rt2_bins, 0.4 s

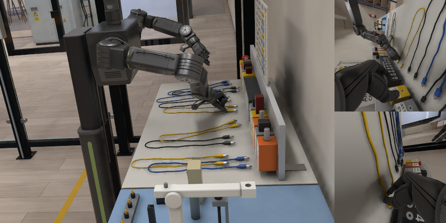R 498 80 12, 64 0 -77, 4 100 3, 0, tips 12 29 105, 14 45 106, 5 36 62, -8 34 55, -18 33 50. L 424 329 174, 64 -2 -76, 0 100 -3, 19, tips 13 -18 104, 13 -61 105, 5 -37 62, -8 -34 56, -18 -33 50. Base. Camera 476 -1630 721, -13 92 -38, 99 10 -10

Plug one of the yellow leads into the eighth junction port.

0 127 128 138 128 128 128 253 129 138 124 130 118 123 128 128 125 128 128 125 128 128 127 128 128 128 128 128 128 196 128 128 128 128 128 128 128 128 128 128 128 128 128 128 128 128 128 128
